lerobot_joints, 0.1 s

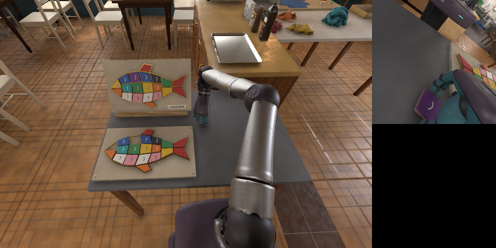R joints 18 72 48 53 152 -102 32, 573 28 22, 0 0 -100, -98 22 0, 55, tips 15 11 125, 23 81 126, 6 81 126, -10 40 66, -22 39 60. Torso joints 624. Base. Head -3 52. Camera 19 150 703, 62 -3 -79, -5 -100 0
{"j1.pos": 17.7, "j2.pos": 72.3, "j3.pos": 47.6, "j4.pos": 53.1, "j5.pos": 151.8, "j6.pos": -102.0, "j7.pos": 32.5, "grip.pos": 57, "thumb_x.pos": 14.9, "thumb_y.pos": 11.0, "thumb_z.pos": 124.7, "index_x.pos": 23.5, "index_y.pos": 81.2, "index_z.pos": 125.5, "middle_x.pos": 6.3, "middle_y.pos": 81.1, "middle_z.pos": 125.5, "ring_x.pos": -10.3, "ring_y.pos": 40.4, "ring_z.pos": 65.7, "little_x.pos": -21.6, "little_y.pos": 38.6, "little_z.pos": 59.8, "t1.pos": 624.4, "forward.pos": 0.0, "left.pos": 0.0, "turn_left.pos": 0.0, "pan.pos": -2.8, "tilt.pos": 51.7}

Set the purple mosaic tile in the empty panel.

{"j1.pos": 17.6, "j2.pos": 72.7, "j3.pos": 47.4, "j4.pos": 53.0, "j5.pos": 151.6, "j6.pos": -101.6, "j7.pos": 32.4, "grip.pos": 50, "thumb_x.pos": 14.9, "thumb_y.pos": 14.8, "thumb_z.pos": 124.7, "index_x.pos": 23.5, "index_y.pos": 76.5, "index_z.pos": 125.5, "middle_x.pos": 6.3, "middle_y.pos": 76.3, "middle_z.pos": 125.5, "ring_x.pos": -10.4, "ring_y.pos": 40.4, "ring_z.pos": 65.6, "little_x.pos": -21.3, "little_y.pos": 38.6, "little_z.pos": 59.8, "t1.pos": 624.5, "forward.pos": 0.0, "left.pos": -0.1, "turn_left.pos": 0.0, "pan.pos": -3.0, "tilt.pos": 51.7}
